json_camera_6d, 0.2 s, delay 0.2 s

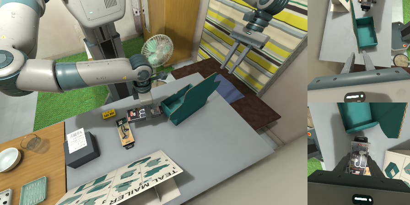R -31 43 655, 5 60 80, 23 77 -59, 65. L 337 -156 629, -30 76 58, -59 -62 51, 32. Base. Camera 661, -6 -60 -80
{"right": {"position": [-0.031, 0.043, 0.655], "rotation": [0.973, -0.213, 0.094, 0.226, 0.772, -0.594], "gripper": 0.065}, "left": {"position": [0.337, -0.156, 0.629], "rotation": [-0.751, 0.187, -0.633, -0.589, -0.624, 0.513], "gripper": 0.032}, "base": [0.000, 0.000, 0.000]}

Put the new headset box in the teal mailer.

{"right": {"position": [0.013, 0.018, 0.668], "rotation": [0.848, -0.451, 0.278, 0.527, 0.660, -0.535], "gripper": 0.060}, "left": {"position": [0.337, -0.156, 0.629], "rotation": [-0.750, 0.189, -0.634, -0.591, -0.623, 0.513], "gripper": 0.032}, "base": [0.000, 0.000, 0.000]}
